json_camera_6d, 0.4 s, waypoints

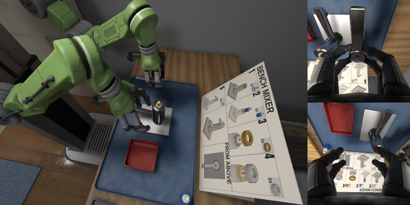R -36 42 473, 42 49 76, 3 -85 53, 69, tips 18 -43 146, 18 42 147, -18 42 147, -18 -42 147. L 16 -94 611, 20 55 81, 20 -84 51, 19, tips 19 15 146, 18 -20 146, -18 -24 146, -18 19 146. Base. Camera 1463, -4 -52 -85
{"right": {"position": [-0.036, 0.042, 0.473], "rotation": [-0.906, 0.199, 0.374, 0.032, -0.848, 0.529], "gripper": 0.069, "thumb": [0.018, -0.043, 0.146], "index": [0.018, 0.042, 0.147], "middle": [-0.018, 0.042, 0.147], "ring": [-0.018, -0.042, 0.147]}, "left": {"position": [0.016, -0.094, 0.611], "rotation": [-0.959, -0.055, 0.278, 0.197, -0.836, 0.512], "gripper": 0.019, "thumb": [0.019, 0.015, 0.146], "index": [0.018, -0.020, 0.146], "middle": [-0.018, -0.024, 0.146], "ring": [-0.018, 0.019, 0.146]}, "base": [0.000, 0.000, 0.000]}

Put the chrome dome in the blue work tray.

{"right": {"position": [-0.013, -0.022, 0.512], "rotation": [-0.920, 0.284, 0.269, -0.117, -0.855, 0.505], "gripper": 0.069, "thumb": [0.018, -0.043, 0.147], "index": [0.018, 0.042, 0.147], "middle": [-0.018, 0.042, 0.147], "ring": [-0.018, -0.042, 0.147]}, "left": {"position": [0.019, -0.079, 0.710], "rotation": [-0.962, -0.066, 0.265, 0.197, -0.840, 0.506], "gripper": 0.003, "thumb": [0.018, 0.000, 0.139], "index": [0.018, 0.003, 0.137], "middle": [-0.018, 0.000, 0.137], "ring": [-0.018, -0.004, 0.136]}, "base": [0.000, 0.000, 0.000]}
